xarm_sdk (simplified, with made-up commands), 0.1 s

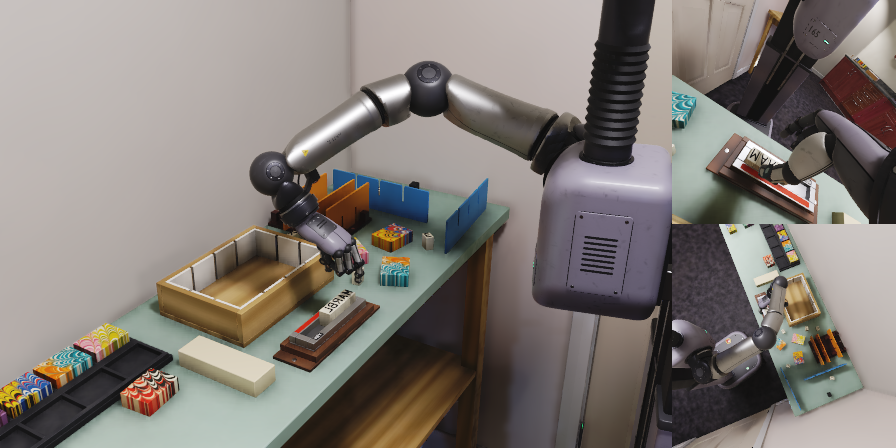R 431 -42 95, -9 -23 -97, -93 36 0, 31, tips 12 9 105, 13 69 106, 6 37 61, -9 34 54. Base. Camera 86 1042 734, 28 -85 -44, -95 -31 -1
arm.set_servo_cartesian([430.9, -42.3, 94.5, -180.0, -14.1, -110.8])
arm.set_gripper_position(327)
arm.move_thumb(12.4, 9.3, 104.6)
arm.move_index(12.7, 68.9, 105.6)
arm.move_middle(5.6, 37.1, 60.7)
arm.move_ring(-8.6, 33.8, 54.3)
base.move(0.0, 0.0, 0.0)

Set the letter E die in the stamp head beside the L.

arm.set_servo_cartesian([407.5, -127.4, 97.4, -180.1, -14.1, -120.4])
arm.set_gripper_position(331)
arm.move_thumb(12.4, 9.2, 104.6)
arm.move_index(12.7, 69.1, 105.6)
arm.move_middle(5.6, 36.7, 61.9)
arm.move_ring(-8.6, 33.9, 55.0)
